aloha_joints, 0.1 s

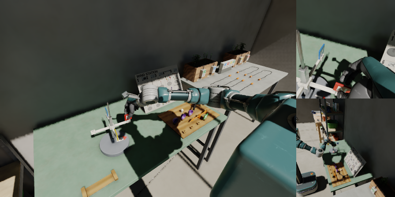R joints 62 28 -72 98 31 -73 88, 618 17 185, 10 32 -94, 97 -25 2, 18, tips 15 30 125, 24 63 125, 6 64 125, -10 41 64, -22 40 58. Torso joints 731. Base. Camera 88 270 683, 67 -49 -56, -58 -81 2
[1.079, 0.495, -1.253, 1.709, 0.534, -1.271, 1.537, 0.19, 0.015, 0.030, 0.125, 0.024, 0.063, 0.125, 0.006, 0.064, 0.125, -0.010, 0.041, 0.064, -0.022, 0.040, 0.058, 0.731, 0.000, 0.000, 0.000]

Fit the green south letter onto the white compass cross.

[1.095, 0.513, -1.236, 1.738, 0.559, -1.296, 1.526, 0.19, 0.015, 0.030, 0.125, 0.024, 0.063, 0.125, 0.006, 0.064, 0.125, -0.010, 0.041, 0.066, -0.022, 0.040, 0.058, 0.731, 0.000, 0.000, 0.000]
